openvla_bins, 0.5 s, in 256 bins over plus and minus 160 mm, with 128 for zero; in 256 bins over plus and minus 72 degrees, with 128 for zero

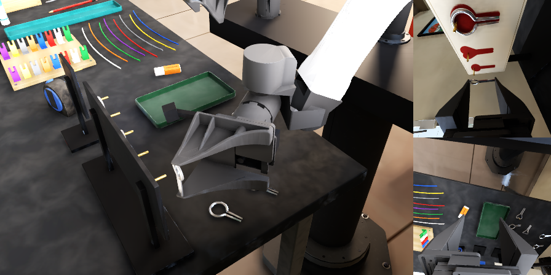R 5 -264 776, 0 77 64, 63 50 -60, 75. L -30 47 460, -41 59 -69, 6 78 63, 54. Camera 453, -5 -76 -65

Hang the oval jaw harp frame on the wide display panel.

128 128 128 128 128 128 255 116 130 125 123 128 126 147
